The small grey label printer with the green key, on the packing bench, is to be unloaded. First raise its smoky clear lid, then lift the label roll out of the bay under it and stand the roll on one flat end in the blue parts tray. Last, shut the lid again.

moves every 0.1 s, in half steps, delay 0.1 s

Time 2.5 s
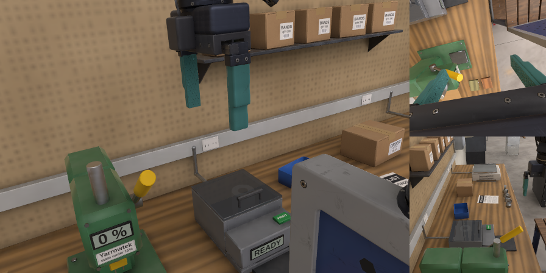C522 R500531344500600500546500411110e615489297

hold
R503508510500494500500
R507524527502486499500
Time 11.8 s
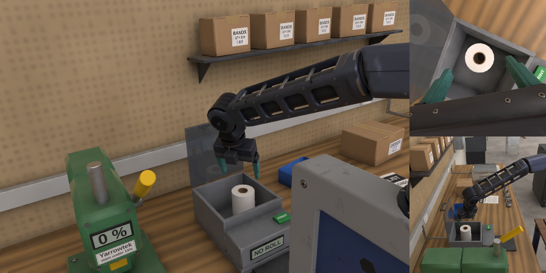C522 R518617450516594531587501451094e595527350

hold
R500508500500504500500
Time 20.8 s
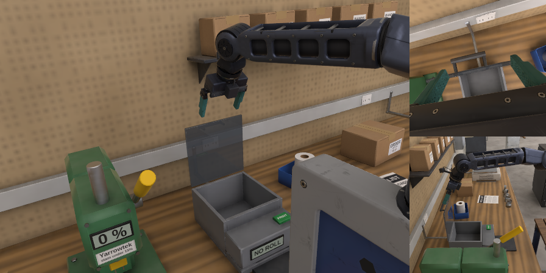C522 R502570472478588543589500545110e602531358

hold
hold
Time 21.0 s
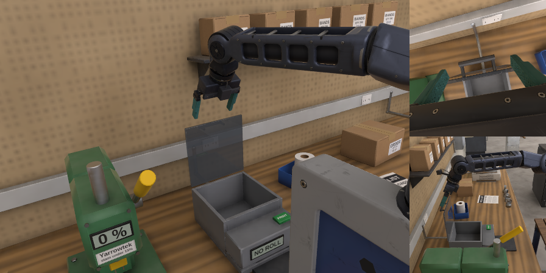C522 R500570473478588543589500546110e600533359

R497500500500498500500
hold
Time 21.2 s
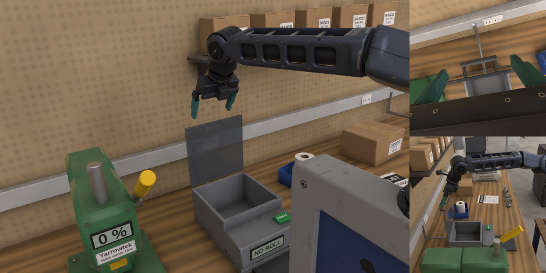C522 R499570472478588543589500546110e600534359

hold
hold
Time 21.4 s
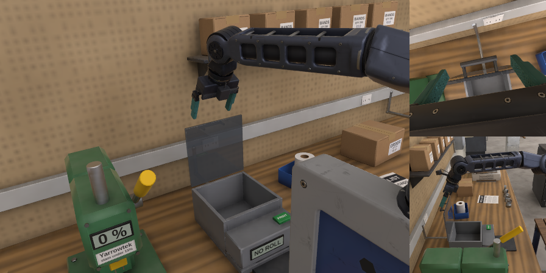C522 R499570472478588543589500546110e600534359

R498516507
R494534512
R490552517
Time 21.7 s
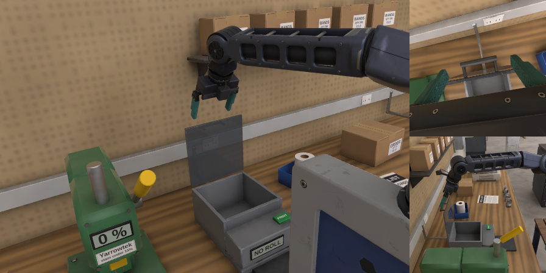C522 R499571473478588543589500546110e599535360

R491558519
R491554519
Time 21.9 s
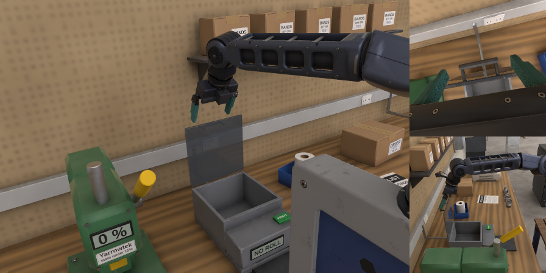C522 R498576474478588543589500546110e599537361

R492546516
R494532509
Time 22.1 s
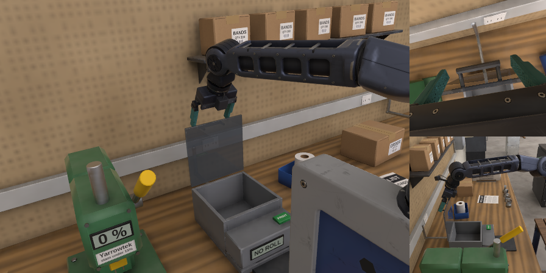C522 R498580476478588543589500546110e598539362

hold
hold
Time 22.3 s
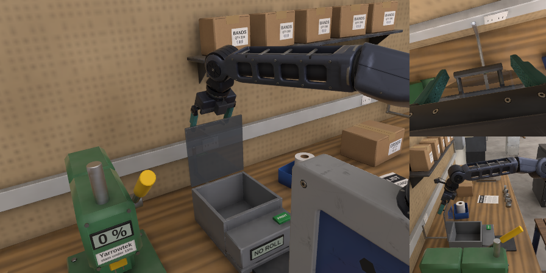C522 R497583477478588543589500546110e597539362

R501500502501500502460
R500500500500500500460
